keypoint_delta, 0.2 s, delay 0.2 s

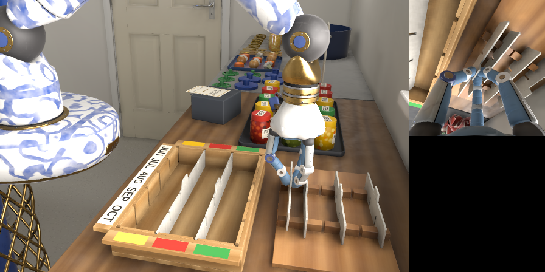R 161 359 648, 0 100 -1, 98 -1 -22, 0, tips 0 -9 146, 6 4 146, -6 5 146. Base. Camera 427, 0 39 92, 100 0 0

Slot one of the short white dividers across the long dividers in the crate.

R495450497505501502496501502t500513493i486490490m514490491 B500500500
